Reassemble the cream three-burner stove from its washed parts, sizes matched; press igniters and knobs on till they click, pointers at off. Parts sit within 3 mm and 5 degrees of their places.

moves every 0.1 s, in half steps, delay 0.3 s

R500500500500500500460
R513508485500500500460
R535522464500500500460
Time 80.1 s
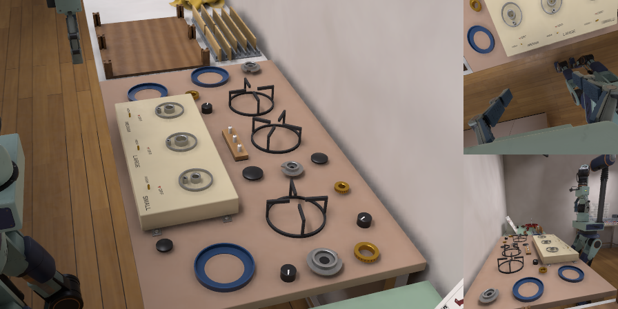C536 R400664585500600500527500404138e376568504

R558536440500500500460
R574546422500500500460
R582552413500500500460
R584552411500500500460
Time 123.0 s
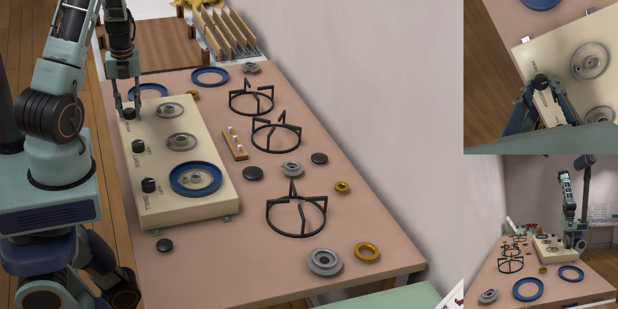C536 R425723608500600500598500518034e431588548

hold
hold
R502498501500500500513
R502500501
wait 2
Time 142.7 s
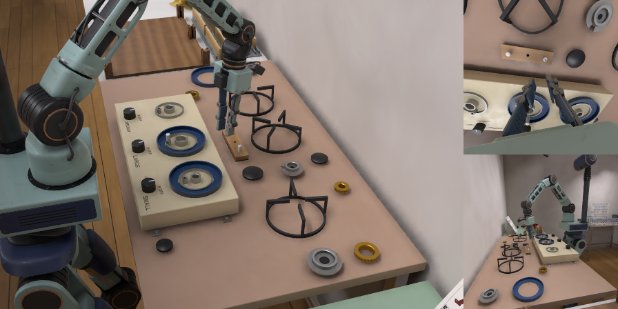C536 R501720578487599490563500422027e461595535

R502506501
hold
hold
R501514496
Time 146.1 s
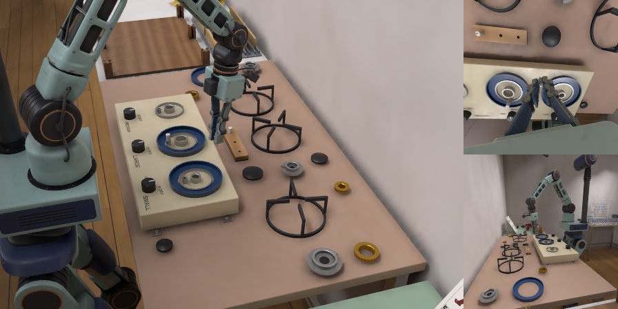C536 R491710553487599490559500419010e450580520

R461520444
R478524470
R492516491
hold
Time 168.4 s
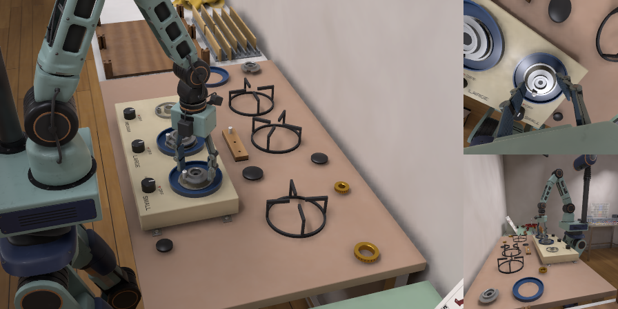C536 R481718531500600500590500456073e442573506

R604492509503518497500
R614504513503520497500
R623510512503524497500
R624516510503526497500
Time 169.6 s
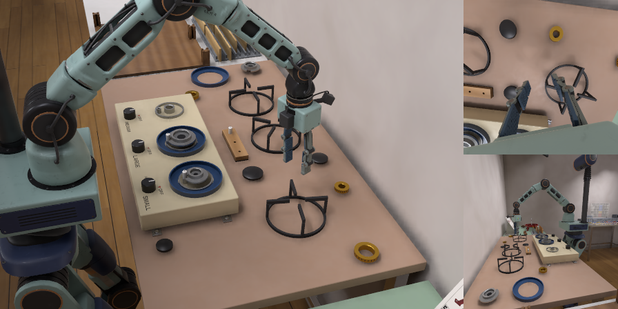C536 R549719537505600504560501420055e474597511

R583540509502514494500
R553540507501508496500
R527536503501506496500
R511522502
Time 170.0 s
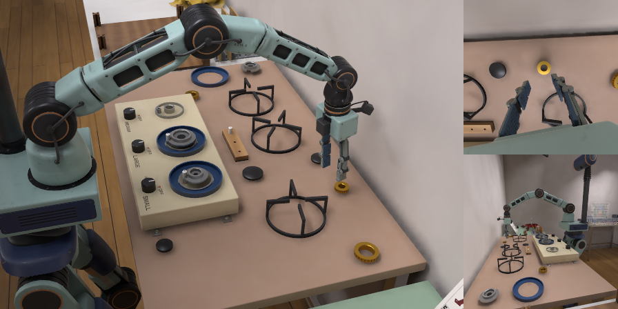C536 R572726539507600504547500412055e488619514

hold
hold
hold
R500512497
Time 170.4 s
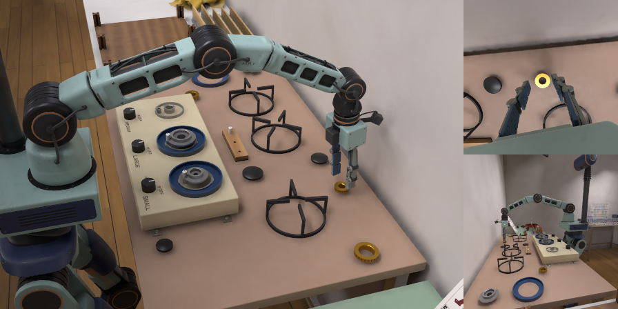C536 R578733540509600505544500410055e492630515

R498524493
R498530496
R500524500
hold
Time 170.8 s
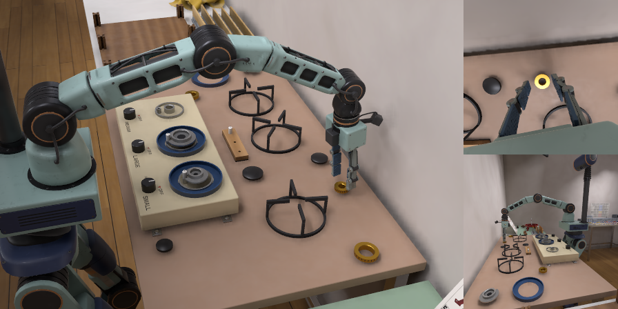C536 R578734540509599505544500410055e492630515

R500504500
hold
R500500500500500500460
R500500500500500500460
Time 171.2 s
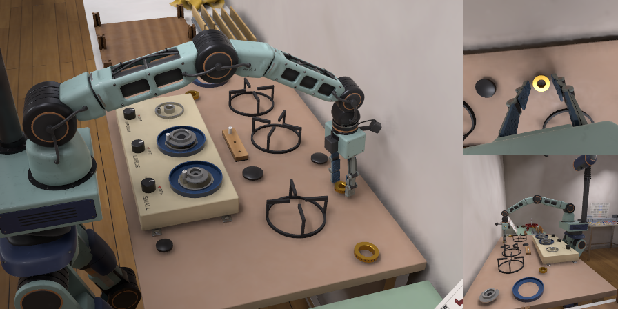C536 R578738539509599505544500410055e493633515

R500500500500500500460
R500500500500500500460
R500500500500500500490
R500500500500500500490
R500500500500500500490
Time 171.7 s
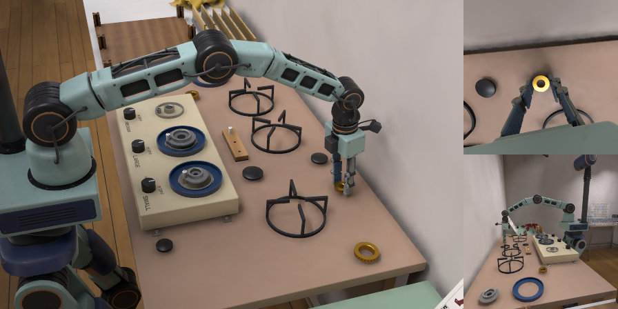C536 R578738539509599505544500410039e493633515

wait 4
R496474499
R487448499
R473434497
R454438497
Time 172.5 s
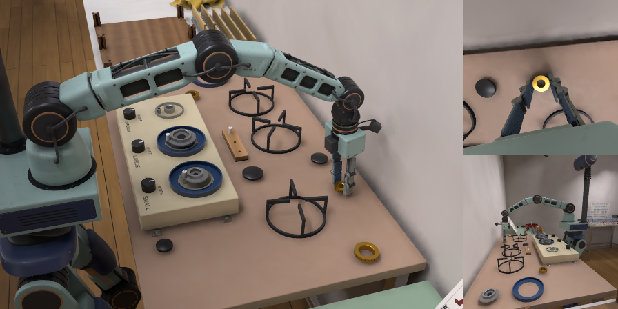C536 R578738539509599505544500410038e493633515

R436444494
R419452492
R402460491
R389466490
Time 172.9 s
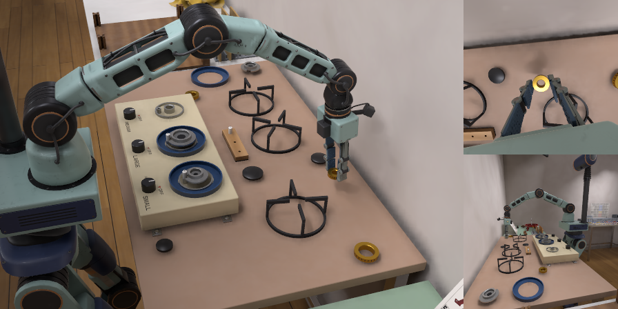C536 R570725539510599505544500410038e488618514

R378472491
R375478491
R372482488
R372484488
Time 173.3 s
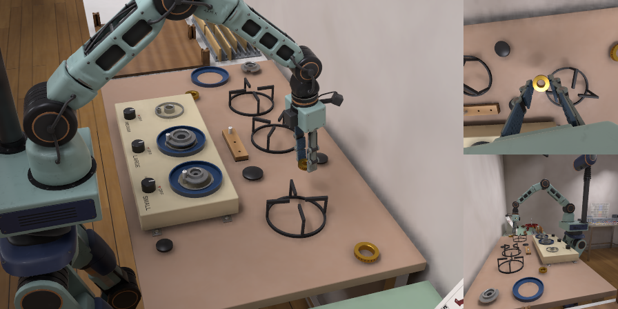C536 R548716536511599505544500410038e474597512

R373484490
R373486490
R372488488
R375490488
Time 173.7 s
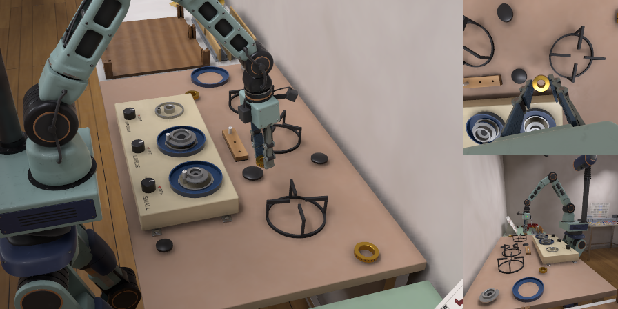C536 R520712534511599505544500410038e456581509

R386496490
R403504492
R433516494
R464520498
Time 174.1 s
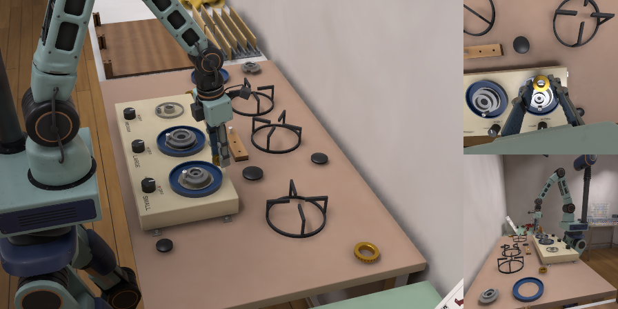C536 R493709531511599505544500410038e437571506

R487514499
hold
R500500500
hold
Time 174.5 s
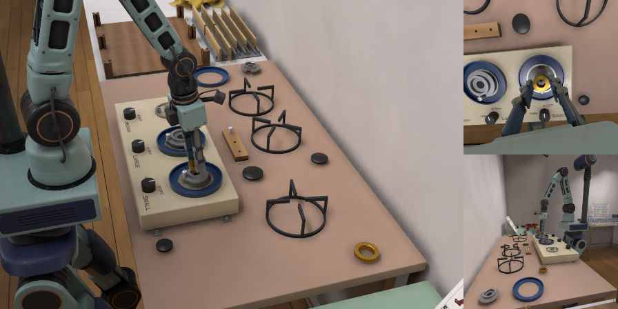C536 R480712530510599505544500410038e430569504

hold
hold
R500502500
R501506498
R501508498
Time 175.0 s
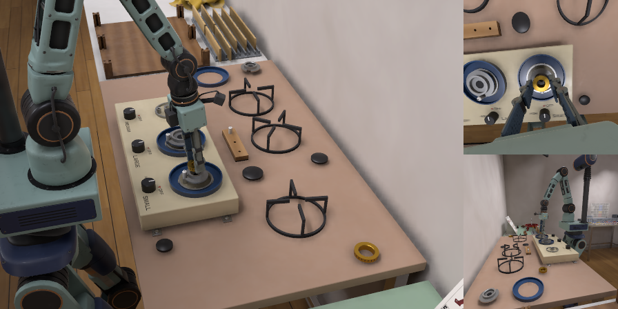C536 R480713530509599505544500410038e431569504

R500508500
R500510500
R500510500
R500510500
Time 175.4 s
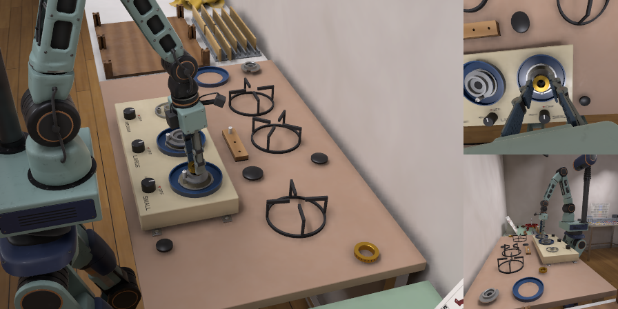C536 R480714530509599505544500410038e432569505

R500508500
R500506500
hold
hold
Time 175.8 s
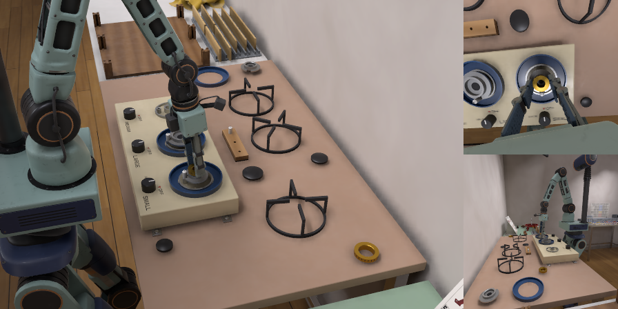C536 R480716530509599505544500410038e434570506

R500502500500500500513
R500500500
hold
R500498500
hold
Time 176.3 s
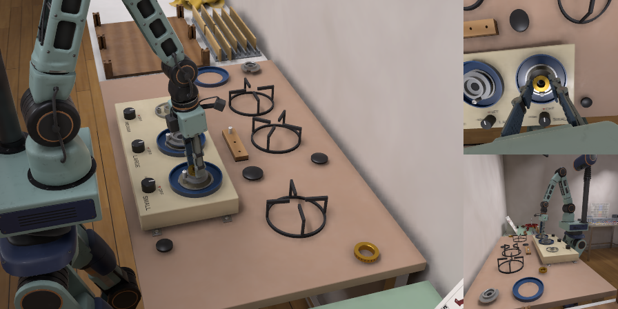C536 R480716530509599505544500410042e434570506

hold
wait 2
R510476495500500500521
R523456489
R552458474
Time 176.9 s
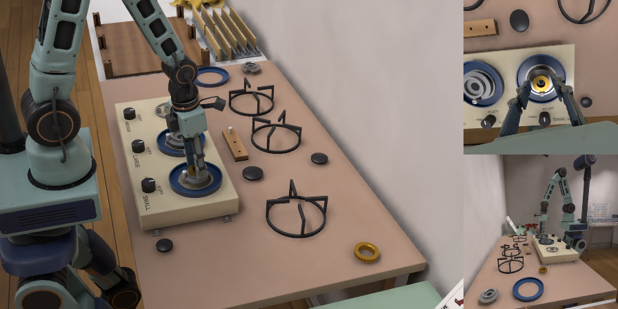C536 R480716530509599505544500410052e434570506

R580472461
R603490449
R618502441
R625510440
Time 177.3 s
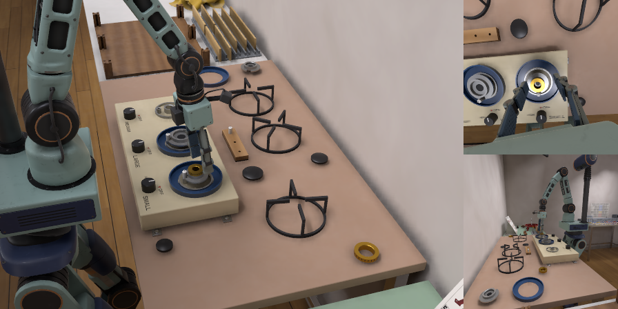C536 R486709527510599505544500410070e431569503

R624516438
R624518438
R622518440
R624520438
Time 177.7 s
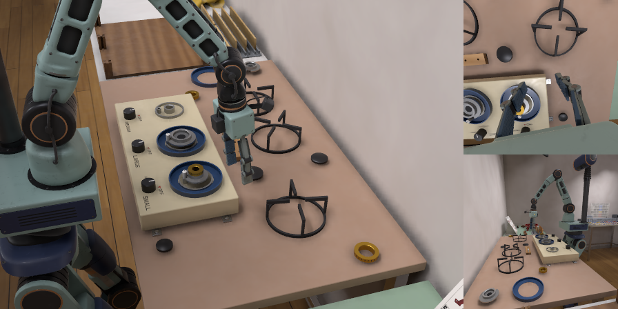C536 R511709516508600505544501410073e446574501

R622520440
R625520440
R624524441
R622530440
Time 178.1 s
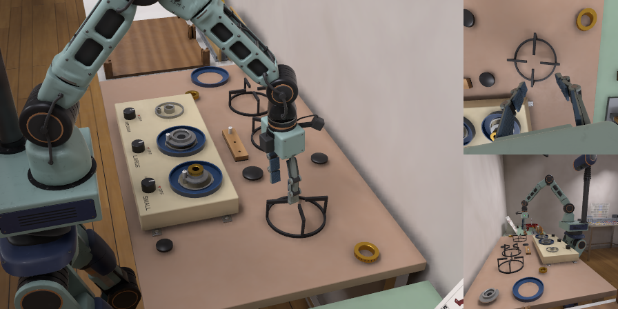C536 R538713502508600505544501410073e465585496

R617536443
R603544449
R583552461
R552552477
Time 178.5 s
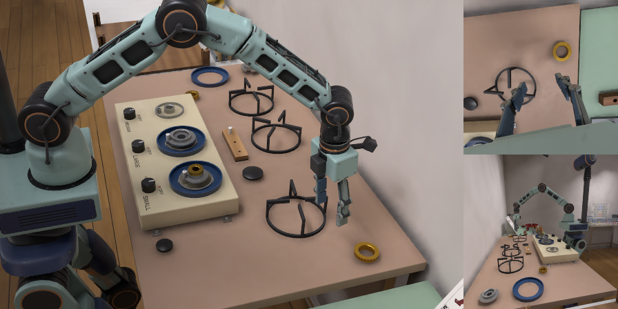C536 R564719489508600505544501410073e482604490

R525546490
R510526498
hold
hold
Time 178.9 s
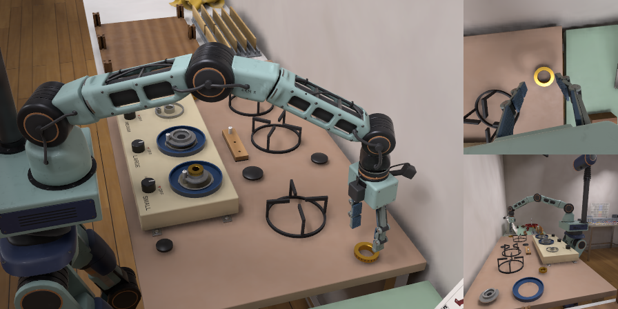C536 R582729480508600505544501410073e494628485

R500500503
R502502501
R500512497
R498524496
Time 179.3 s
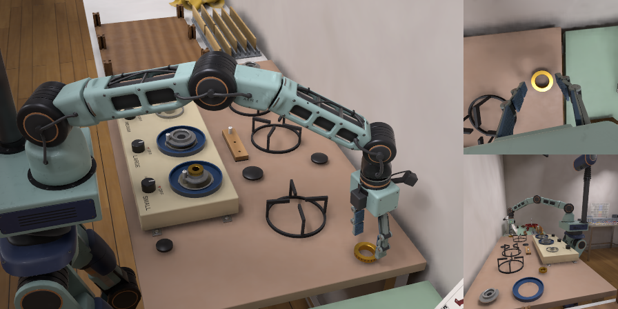C536 R583732480509599505544500410073e495631485

R498528496
R500524500
R500512500
hold
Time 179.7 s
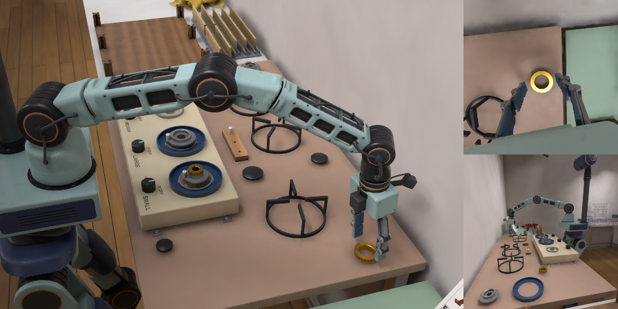C536 R583735479509599505544500410073e495632484

hold
R500500500500500500460
R500500500500500500460
R500500500500500500460
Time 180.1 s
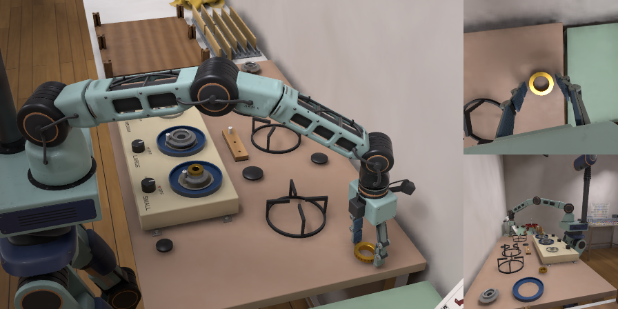C536 R583738479509599505544500410073e496634484

R500500500500500500460
R500500500500500500460
R500500500500500500490
R500500500500500500490
